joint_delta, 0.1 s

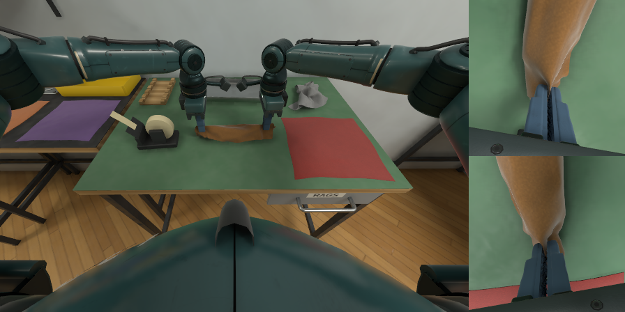R joints 97 22 -102 75 99 -83 -41, 543 -105 867, -1 -1 -100, 100 5 -1, 4. L joints 101 23 -108 79 102 -79 -34, 532 107 869, 1 0 -100, -100 -5 -1, 3. Torso joints 305. Base. Head 0 50. Camera 107 0 1228, 64 0 -77, 0 -100 0

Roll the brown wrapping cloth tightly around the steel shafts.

R500501500501500500500497 L501501500501500500501498 E501500
